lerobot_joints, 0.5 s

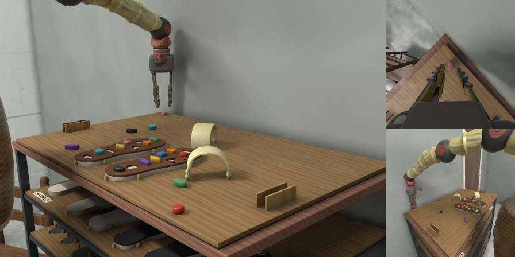R joints -6 68 17 29 3 63 -38, 878 98 69, 5 5 -100, 67 -74 -1, 32. Torso joints 347. Base. Camera -279 -1153 369, 71 67 -24, 68 -73 -3
{"j1.pos": -5.7, "j2.pos": 68.0, "j3.pos": 16.7, "j4.pos": 29.1, "j5.pos": 3.1, "j6.pos": 62.6, "j7.pos": -38.0, "grip.pos": 24, "t1.pos": 346.8, "forward.pos": 0.0, "left.pos": 0.0, "turn_left.pos": 0.0}

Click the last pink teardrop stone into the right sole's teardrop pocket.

{"j1.pos": -6.1, "j2.pos": 71.3, "j3.pos": 14.2, "j4.pos": 26.4, "j5.pos": 3.3, "j6.pos": 64.5, "j7.pos": -41.4, "grip.pos": 24, "t1.pos": 346.9, "forward.pos": 0.1, "left.pos": 0.1, "turn_left.pos": 0.0}
